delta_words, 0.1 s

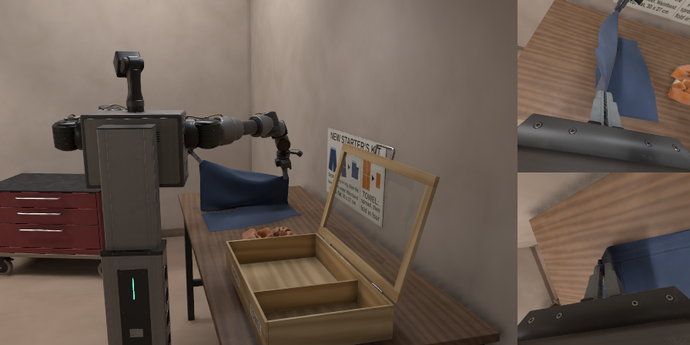R 137 551 2403, 9 92 37, 22 34 -91, 6. L -296 446 2303, 65 75 16, 24 0 -97, 3. Base. Camera 717, 0 22 98, 100 1 0

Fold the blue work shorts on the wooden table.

R right 6 near 12 tipaway 0 open 1 L right 6 down 1 near 22 tipaway 1 close 1 B500500500
